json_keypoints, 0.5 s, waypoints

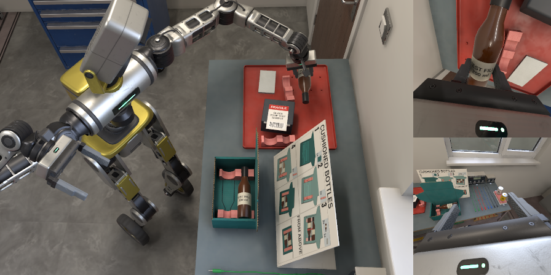R 334 -273 535, 88 26 -40, 40 -85 34, 110. L 411 620 120, 12 25 -96, -79 -56 -24, 47. Base. Camera 883 -395 1438, -38 36 -85, 76 64 -7
{"right": {"points": [228.2, -304.1, 583.0, 307.3, -218.0, 512.7, 359.9, -328.4, 556.7]}, "left": {"points": [396.7, 590.4, 235.8, 384.5, 600.9, 112.3, 437.4, 638.8, 128.5]}, "base": [0.0, 0.0, 0.000]}

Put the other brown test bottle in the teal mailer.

{"right": {"points": [228.0, -304.5, 582.9, 307.1, -218.3, 512.7, 359.7, -328.7, 556.7]}, "left": {"points": [330.5, 413.9, 258.5, 317.2, 422.6, 136.2, 362.5, 455.5, 146.9]}}
